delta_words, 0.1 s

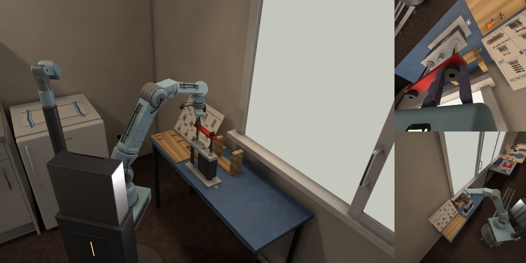R 27 775 1452, 0 100 0, -15 0 99, 28. Base. Camera 1108, 2 50 86, 100 -3 0

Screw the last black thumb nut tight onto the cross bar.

R right 7 cw 28 close 28 B500500500
